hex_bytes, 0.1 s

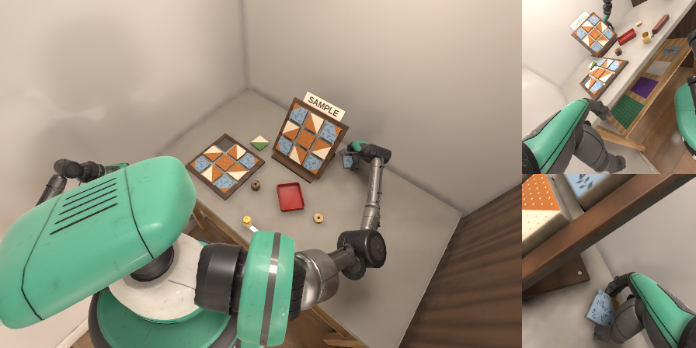R 364 869 613, 0 100 3, 6 -3 100, 58, tips 15 10 124, 24 82 126, 6 84 126, -10 40 66, -22 39 59. L -455 808 448, 1 100 0, -87 1 -49, 74, tips 15 -2 124, 24 -91 126, 7 -92 126, -10 -40 66, -21 -39 59. Base. Camera 890, -1 85 53, 100 1 0

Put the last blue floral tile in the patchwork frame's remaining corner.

80080080080080080097180D9047D37F47867E78007907E08018007EE8098047EA800800800800800800396800800800800800800800800800800800800800800800800800800
